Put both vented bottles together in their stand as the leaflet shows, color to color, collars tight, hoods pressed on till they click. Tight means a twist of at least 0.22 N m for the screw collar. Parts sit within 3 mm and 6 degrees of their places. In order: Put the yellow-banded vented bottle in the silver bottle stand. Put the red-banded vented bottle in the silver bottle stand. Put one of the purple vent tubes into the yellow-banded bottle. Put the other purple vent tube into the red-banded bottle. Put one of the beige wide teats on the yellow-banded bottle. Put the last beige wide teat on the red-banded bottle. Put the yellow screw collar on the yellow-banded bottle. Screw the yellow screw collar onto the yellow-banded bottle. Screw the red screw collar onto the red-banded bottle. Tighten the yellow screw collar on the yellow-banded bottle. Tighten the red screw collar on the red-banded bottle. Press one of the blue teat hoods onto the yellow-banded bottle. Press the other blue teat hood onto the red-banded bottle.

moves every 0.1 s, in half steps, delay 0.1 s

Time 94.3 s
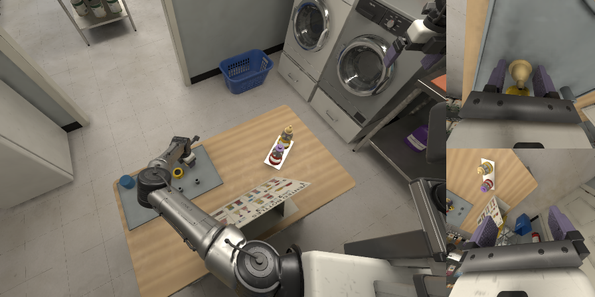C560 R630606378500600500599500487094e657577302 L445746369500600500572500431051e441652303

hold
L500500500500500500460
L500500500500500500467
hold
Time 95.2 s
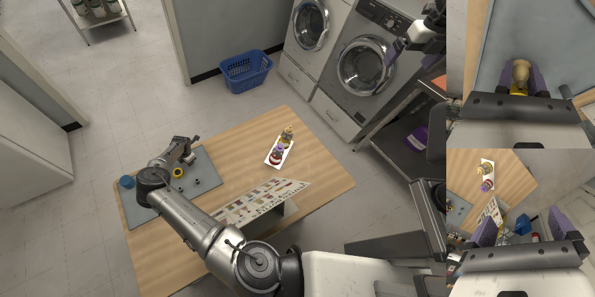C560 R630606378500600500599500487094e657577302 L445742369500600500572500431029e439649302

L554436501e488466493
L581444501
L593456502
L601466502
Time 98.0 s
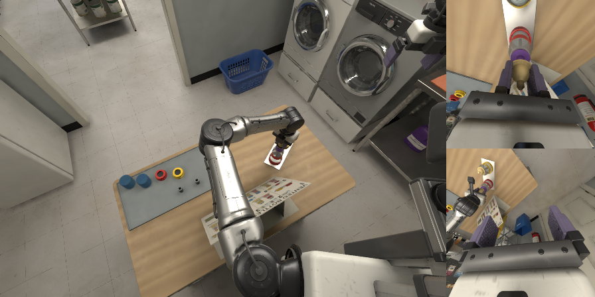C560 R630606378500600500599500487094e657577302 L560707371500600500572500431029e489638337

L500502500
hold
hold
L500512500
L500522500
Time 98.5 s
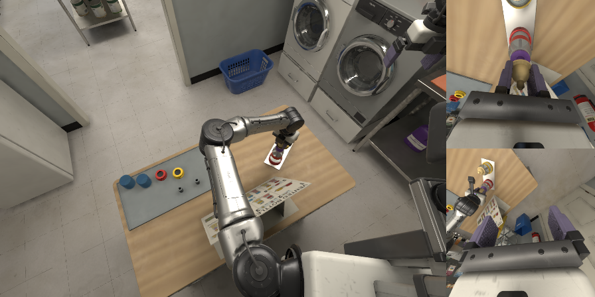C560 R630606378500600500599500487094e657577302 L560708371500600500572500431029e489639337

L500528500
L498524500
L498520500
L500516500
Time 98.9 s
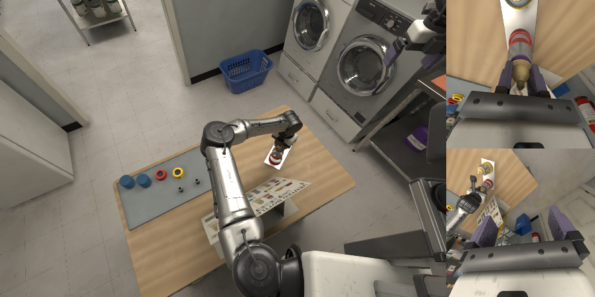C560 R630606378500600500599500487094e657577302 L560713371500600500572500431029e490642337

L500510500
hold
hold
L500500500500500500519
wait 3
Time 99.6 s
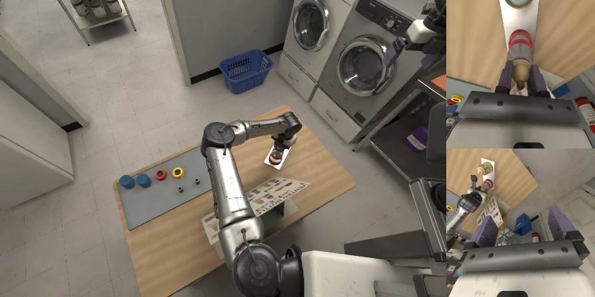C560 R630606378500600500599500487094e657577302 L560714371500600500572500431029e490643337

hold
hold
hold
hold
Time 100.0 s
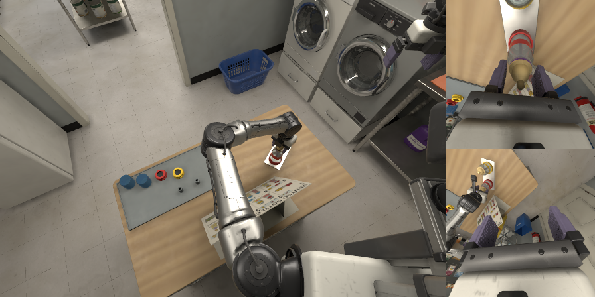C560 R630606378500600500599500487094e657577302 L560714371500600500572500431048e490643337

L500488500
L500468500e499476502
L494442501500496500500e492462502
L483422498500488500500e474454496
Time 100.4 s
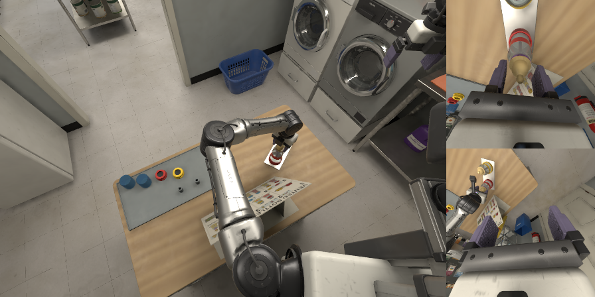C560 R630606378500600500599500487094e657577302 L560710371500600500572500431048e490641337

L457428494500478500500e454460489
L423460490498468500500e431474478
L400492487498462500500
L397512484500462500500
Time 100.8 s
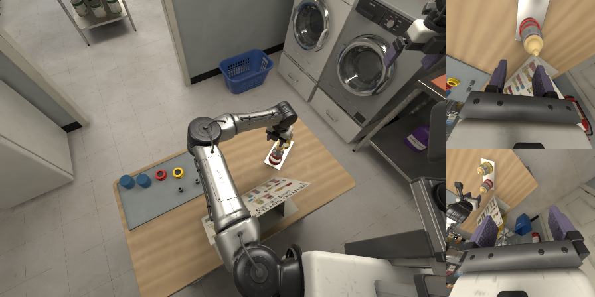C560 R630606378500600500599500487094e657577302 L548698370500600500584500445048e480633335

L402522485500462500524
L406524486500462500500
L409524489500462500500e434502458
L413522488498462500500
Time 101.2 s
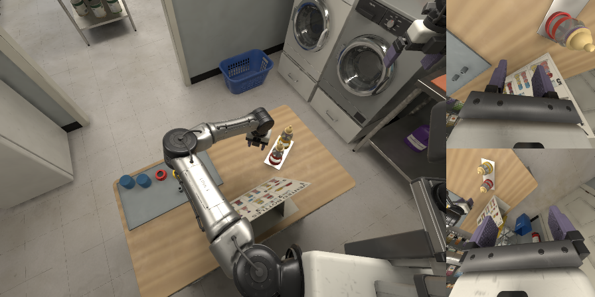C560 R630606378500600500599500487094e657577302 L528702367500600500596500470048e463634326

L413522488498460500500
L415522488500460500500
L415522488500462500500
L417520489500462500500
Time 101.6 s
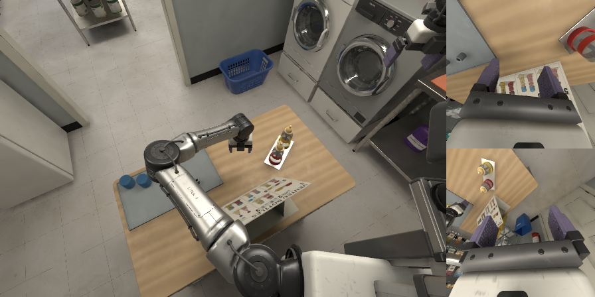C560 R630606378500600500599500487094e657577302 L507708364500600500600500502072e448636314

L417522489500462500500
L417522489500462500500e461500456
L417522487500462502500
L417520489500460502500
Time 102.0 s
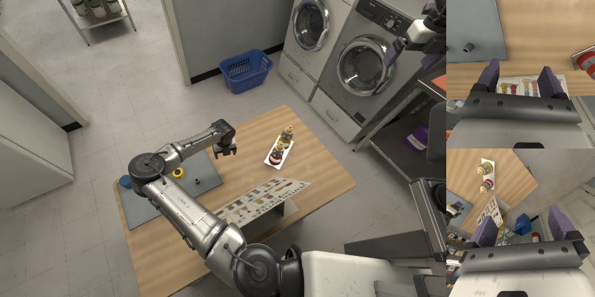C560 R630606378500600500599500487094e657577302 L490712362500600500595500530072e439637305

L415522488500460500500
L415522490500462500500
L415522488500462500500
L413522488500462500500
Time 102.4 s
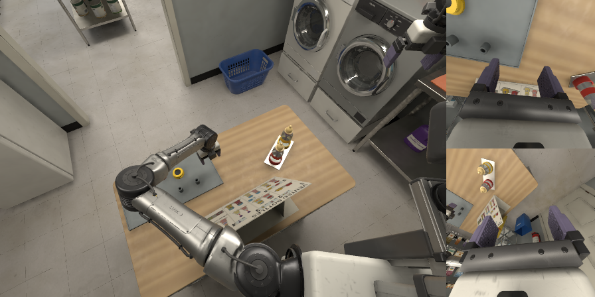C560 R630606378500600500599500487094e657577302 L472717359500600500583500556072e433638295

L410522487500462500500
L408522487500462500500
L406524488500460500500e485498471
L402526487500460500500
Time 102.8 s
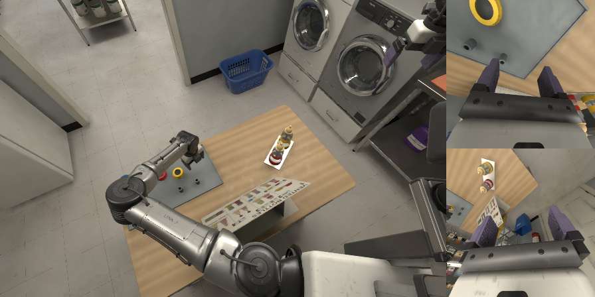C560 R630606378500600500599500487094e657577302 L453722357501600500564500577072e429639288

L405528488500464500500
L413536488500468502500
L434538491500474502500
L461536493500482500500
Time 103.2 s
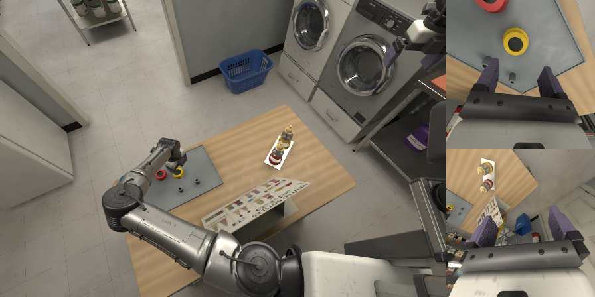C560 R630607378500600500599500487094e657577302 L435729354500600500544500590072e428640285

L483530498500490500500
L496524499
L500516500
L500510500
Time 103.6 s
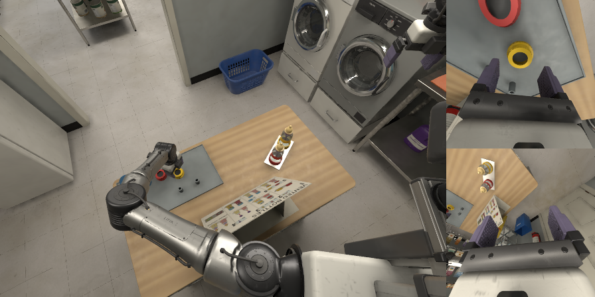C560 R630606378500600500599500487094e657577302 L433734354500600500540500592072e428642286

L500506502
hold
hold
hold
L500524498
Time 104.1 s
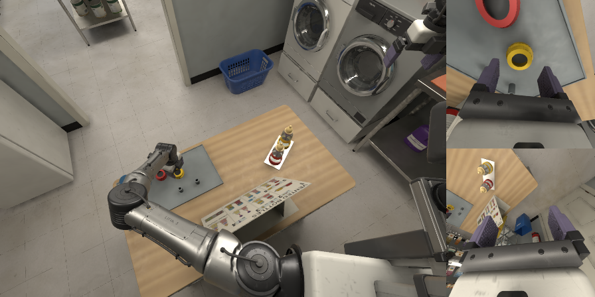C560 R630606378500600500599500487094e657577302 L433735354500600500540500592072e429642287

L499548496
L501554496
L501540498e511514520
L500522500
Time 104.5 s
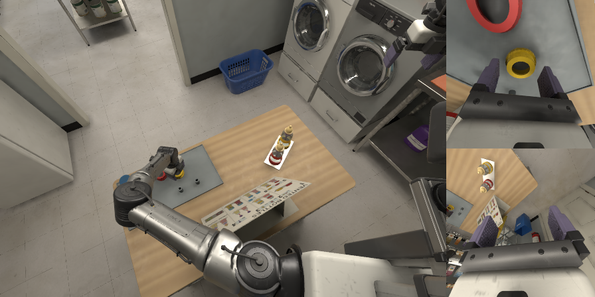C560 R630606378500600500599500487094e657577302 L433742353500600500540500592072e430646289

hold
hold
L500500500500500500460
L500500500500500500460
L500500500500500500460
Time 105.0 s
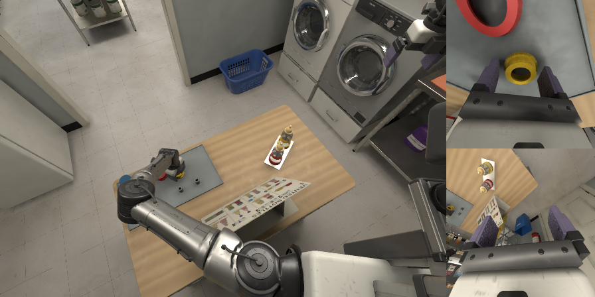C560 R630606378500600500599500487094e657578302 L433745353500600500540500592072e431646291

hold
L500500500500500500460
L500500500500500500460
L500500500500500500490
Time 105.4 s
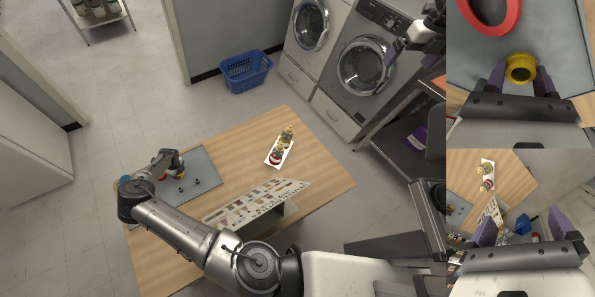C560 R630606378500600500599500487094e657578302 L433745353500600500540500592051e431646291

L500500500500500500490
L500500500500500500490
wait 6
L500478500
L504454501
L527436508500498500500
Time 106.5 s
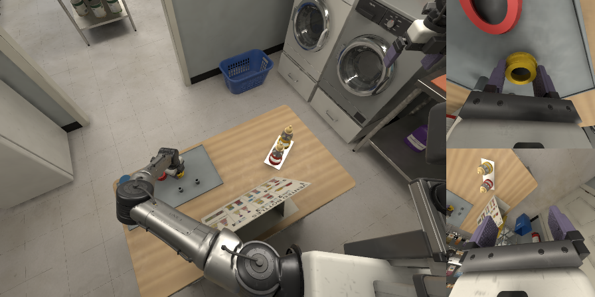C560 R630606378500600500599500487094e657578302 L433741353500600500540500592051e430644289

L558434517
L587446526500498500500
L600458529500496500500
L604466530e520490538
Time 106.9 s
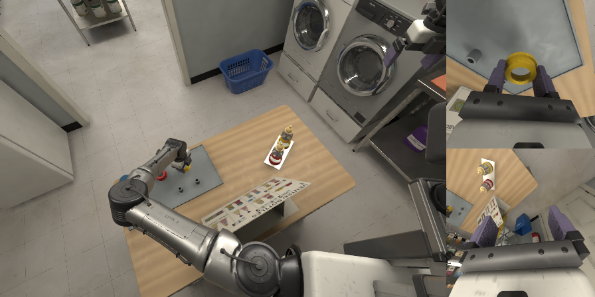C560 R630606378500600500599500487094e657578302 L446730357500600500538500592051e429641289

L606468530500496498500e525492545
L605468532e531492552
L604470530500496500500
L605468532500496500500
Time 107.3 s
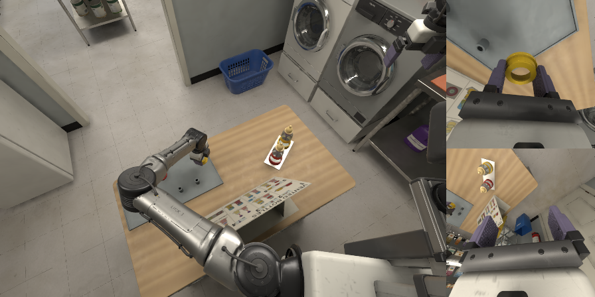C560 R630606378500600500599500487094e657577302 L468723364500600500536500593051e434640297

L604468530
L607468532500496500500
L606470530500496500500
L606470530500496500500e557492558
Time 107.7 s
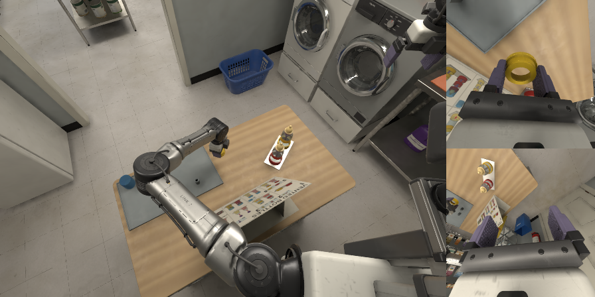C560 R630606378500600500599500487094e657577302 L493716371500600500533500594051e446639312

L604470530500496500500e561488557
L605468532500496498500e568490558
L604468530500496498500e571494555
L604466530500496500500e571490549
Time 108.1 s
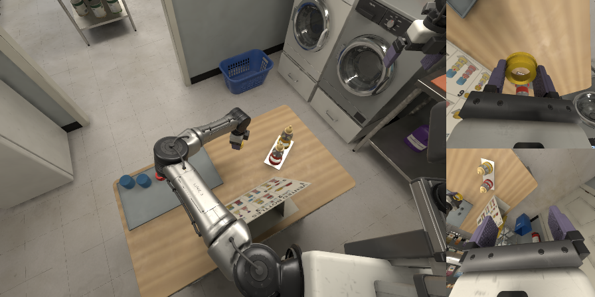C560 R630607378500600500599500487094e657577302 L512710377500600500530500595051e456637321

L606468530500496500500e577490547
L607468532e583492546
L605468532502496500500e584492539
L604468530e592494539
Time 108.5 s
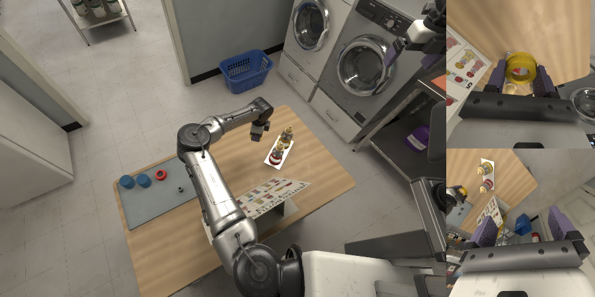C560 R630607378500600500599500487094e657577302 L535703383500600500528500596051e472635331

L604468530500496500500e594490533
L604470530e602492529
Re502498500 L604468530502496500500
L602478529
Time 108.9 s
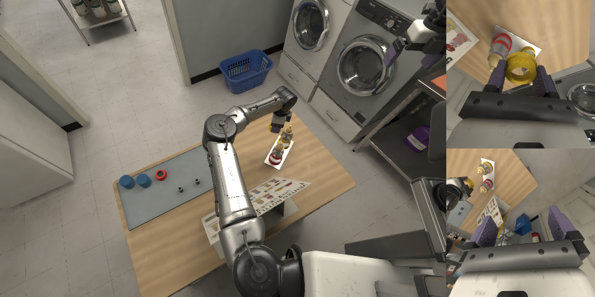C560 R630606378500600500599500487094e658576302 L559696391500600500525500597051e498633339

L591488525500498500500
L564500519500498500500
L538518511
L515526504
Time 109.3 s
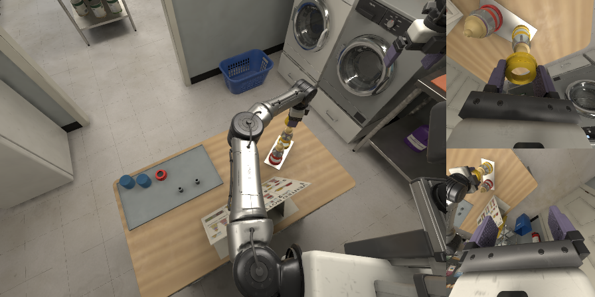C560 R630606378500600500599500487094e657577303 L574696395500600500523500597051e514636340

L504522501
L499514502
L498508500
L500504500
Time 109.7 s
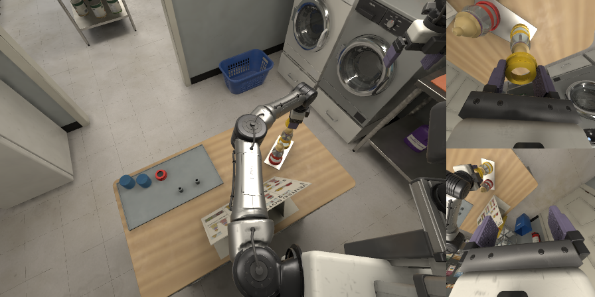C560 R630606378500600500599500487094e657577303 L574699395500600500523500597051e515638340

hold
hold
hold
L500516498e502498500
L501532498e506508499
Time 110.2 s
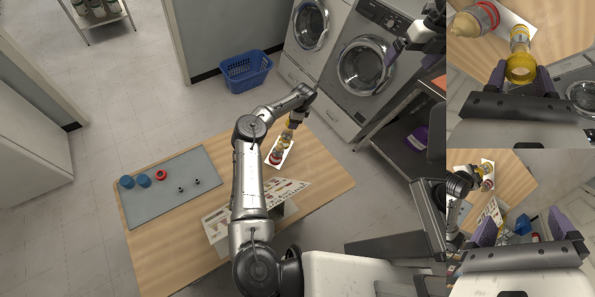C560 R630606378500600500599500487094e657577302 L574699395500600500523500597051e515638340

L501540498
L500542498
L498538500
L500536500
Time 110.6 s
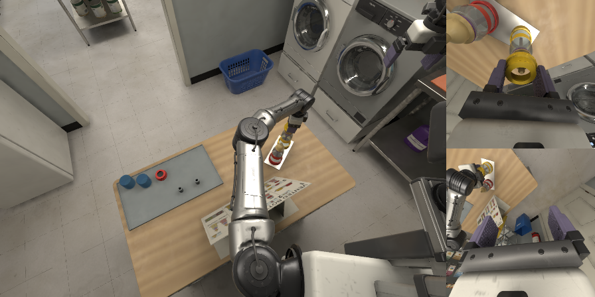C560 R630606378500600500599500487094e657577303 L574709394500600500523500597051e517643340

L500532500
L500530500
L500524500
L502520500
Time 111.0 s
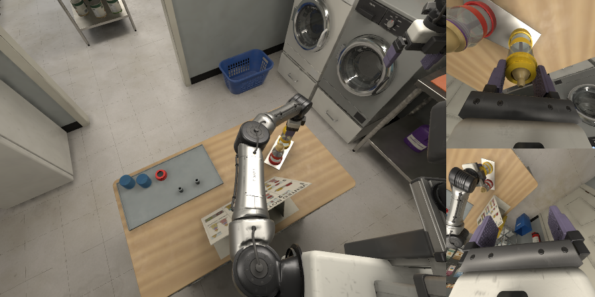C560 R630606378500600500599500487094e657577303 L574715394500600500524500597051e518647339

L500510500
hold
hold
L500506500500542502500
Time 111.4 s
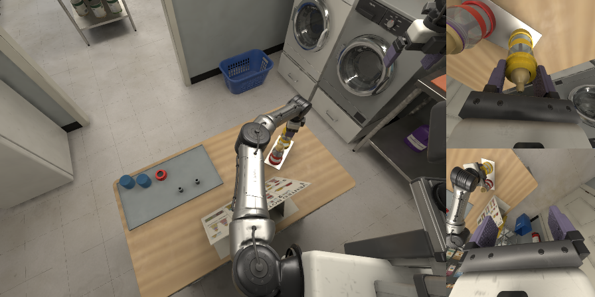C560 R630606378500600500599500487094e657577303 L574716394500600500524500597051e519647339

L500506500500586502500
L500506498500606500500e500500500
L500506498500606500500
L500506498500608500500
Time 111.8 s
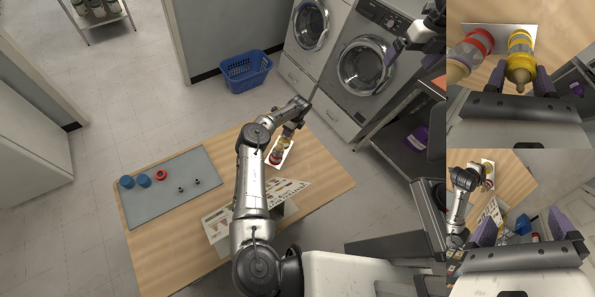C560 R630607378500600500599500487094e657577303 L574716395500600500579500562051e519647339

L501506498502608500500
L501506498502608500500e498500500
L501506498500608500500
L501506498500608500500
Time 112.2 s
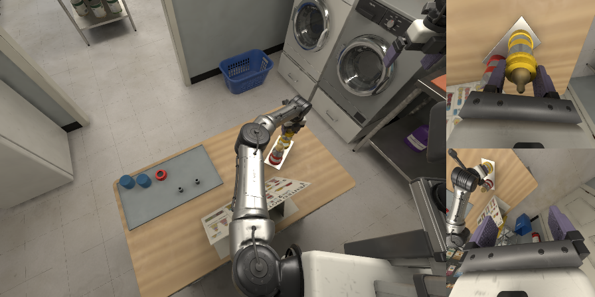C560 R630606378500600500599500487094e657577303 L574716395499600500599501489051e519647339

L501506498500610498500
L501506498500610498500e498500500
L501506498500608498500
L501506498500608500500
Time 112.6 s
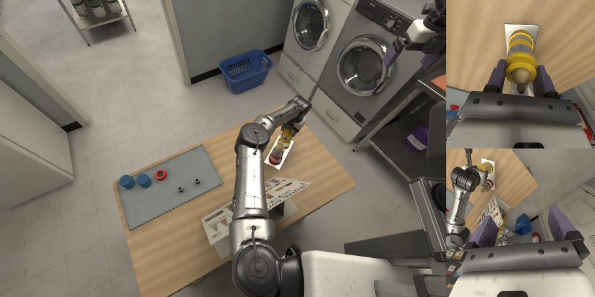C560 R630607378500600500599500487094e657577303 L574716395500600500563500422051e518648339

L501506496500608500500
L501506496498608500500e502502500
L501506498498608499500
L501506498498608500500
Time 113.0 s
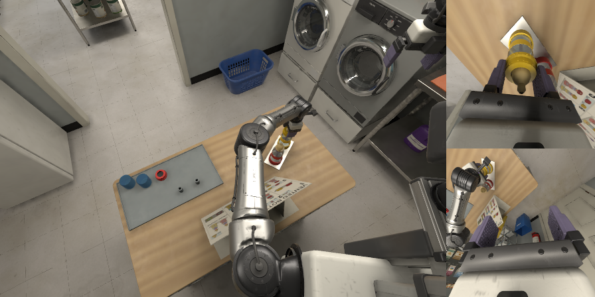C560 R630606378500600500599500487094e657577302 L574716395500600500491500400051e518648339

L501506496500608500500e500502500
L501506496500608500500
L500506498498608500500
L500506498498608500500e502502500
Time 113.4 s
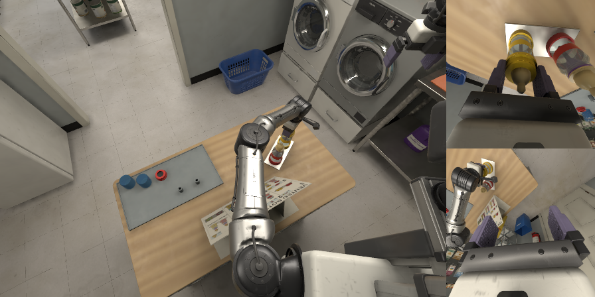C560 R630606378500600500599500487094e657577302 L574716395500600501431500428051e518648339

L501506498498608500500
L501506496500608500500
L501506496500608500500
L500506498498608500500e501500498
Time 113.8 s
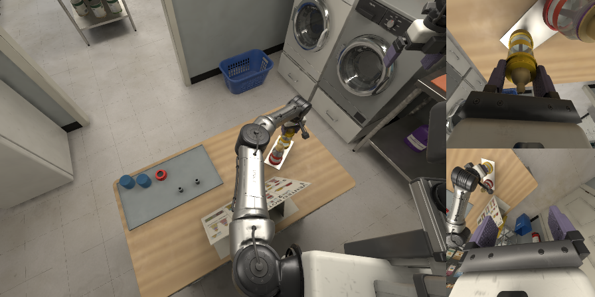C560 R630606378500600500599500487094e657577303 L574716395500600501400500506051e518649339

L500504498498602500500
L500504498500564500500
L499504496500526500500
hold
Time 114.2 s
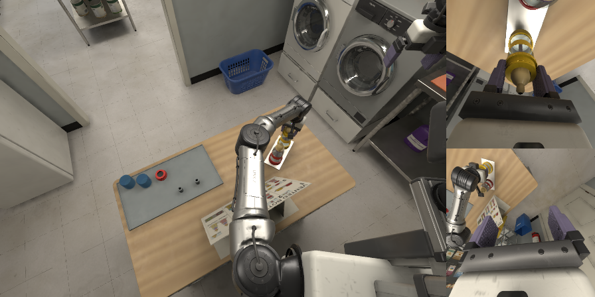C560 R630606378500600500599500487094e657577302 L574716395500600501414500551051e519649339

hold
L500504498498500500518
hold
hold
hold
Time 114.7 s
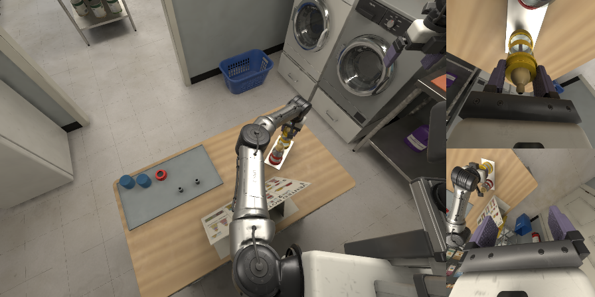C560 R630606378500600500599500487094e657577303 L574717395500600500415500552057e519649339

hold
hold
L500496500
L500478500
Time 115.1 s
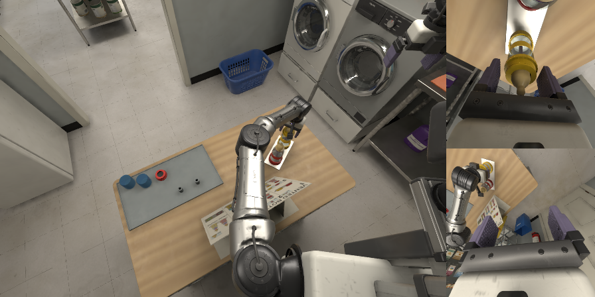C560 R630606378500600500599500487094e657577303 L574717394500600500414500552069e519649339

L498456500
L491430498500496500500e471454507
L478422495500488500500e456450506
L445444487500476500500e427462503
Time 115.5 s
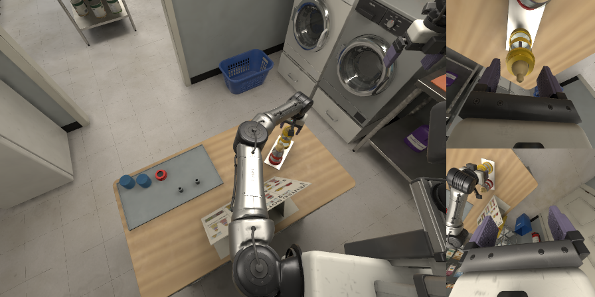C560 R630606378500600500599500487094e657577303 L574709394500600500414500551069e516644340

L417480479500468500500e404480496
L403506474500462500500e394490487
L406514476498460500503e408496485
L412516476498462499500e413500480
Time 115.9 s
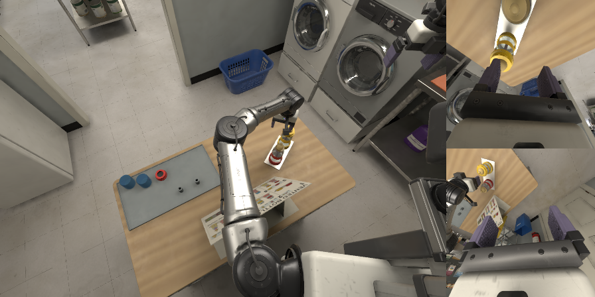C560 R630606378500600500599500487094e657577302 L556702390500600501404500528069e493638338

L414516476500462500500e416502475
L414514478500462500500e422500474
L419516479498462500500e432502475
L421514480498462500500e433500471
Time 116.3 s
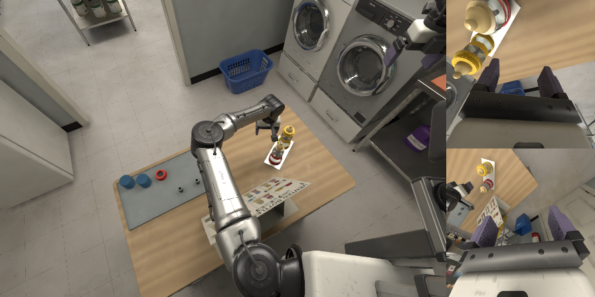C560 R630607378500600500599500487094e657577303 L538705385500600500400500500072e477638333

L421512480500460500500
L423512480500460500500
L423514480500462500500
L425512481500462500500
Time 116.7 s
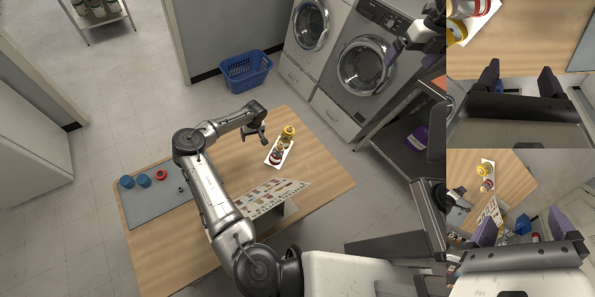C560 R630606378500600500599500487094e657577302 L522708381500600500404500472072e463639326

L425512481500462500500
L425512481500462500500e453496466
L425514481498462500500
L427512481500462500500
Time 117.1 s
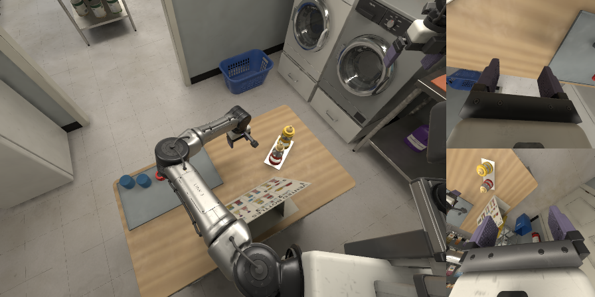C560 R630607378500600500599500487094e657577302 L506711377500600500416500446072e453638318

L427512481500462500500
L427512481500462500500
L427512481500462500500
L427512481500462500500
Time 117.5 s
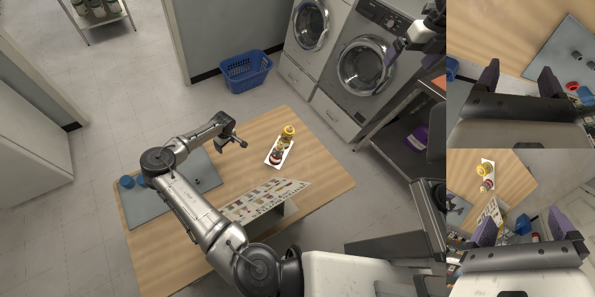C560 R630606378500600500599500487094e657577302 L491713373500600500434500425072e444639310

L427512481500462500500
L427512481500462500500
L425512481498462500500e473496465
L425512481498460500500e475496467
